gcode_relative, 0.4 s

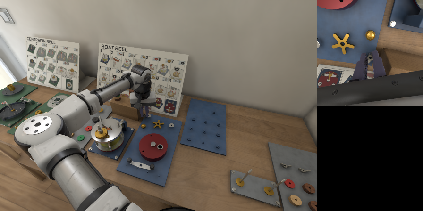R 717 251 64, 0 0 -100, -39 92 0, 13. Base. Head 18 43. Camera 249 26 601, 70 23 -68, 31 -95 0

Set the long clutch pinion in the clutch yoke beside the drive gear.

G91 G1 X-9.9 Y6.1 Z61.3 A-0.1 B0.3 C5.1 S10.2
